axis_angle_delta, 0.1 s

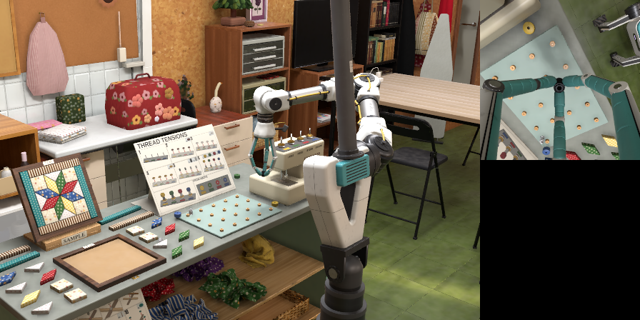R 540 -217 939, 0 1 -100, -51 86 1, 10, tips 0 -12 199, 9 5 200, -10 5 200. Base. Camera -893 1389 1717, 66 -68 -32, -71 -70 1

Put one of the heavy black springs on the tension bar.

position: 1.6 -4.7 5.0; rotation: -0.86 0.50 0.02 0.4; gripper: 0.0; thumb: 0.0 0.9 -0.3; index: -1.4 -0.7 -0.6; middle: 1.5 -0.9 -0.7
base: 0.0 0.0 0.0
